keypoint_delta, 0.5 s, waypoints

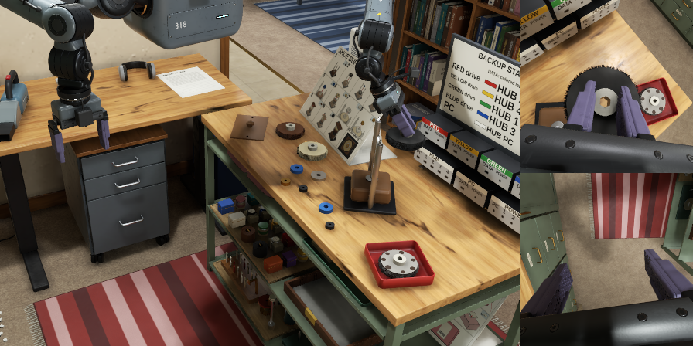R -374 705 1179, 0 100 0, 79 0 61, 94. L 430 779 1460, 58 79 -19, -31 0 -95, 29. Base. Camera 1099, 2 54 84, 100 -3 0

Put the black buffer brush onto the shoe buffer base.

R500500500501500500501500500 L500500499510499529491499473 B448446602
